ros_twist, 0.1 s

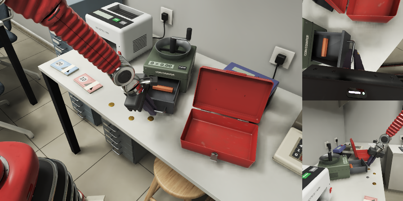R 306 -526 795, 22 -40 -89, -88 31 -35, 9. Camera -362 -480 1479, 73 -4 -68, -6 -100 0

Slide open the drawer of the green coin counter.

twist: {linear: {x: -0.100, y: 0.038, z: 0.000}, angular: {x: 0.02, y: 0.08, z: 0.00}}
gripper: {position: 0.000}
